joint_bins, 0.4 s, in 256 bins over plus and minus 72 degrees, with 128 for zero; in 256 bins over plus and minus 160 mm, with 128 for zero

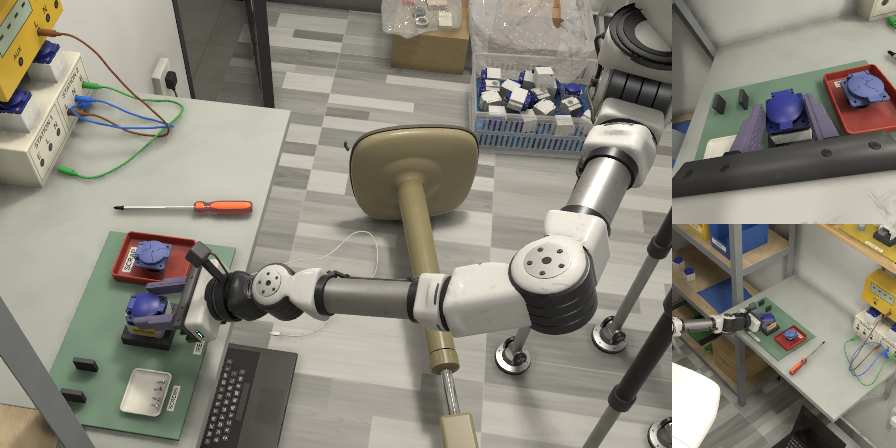R joints -50 91 112 87 -19 -9 102, 968 -3 77, 82 -41 -41, -44 -90 2, 49. Torso joints 679. Base. Camera 883 662 1066, -18 -59 -79, -96 29 0

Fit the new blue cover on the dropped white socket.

129 128 128 127 128 128 128 90 128 128 128 128
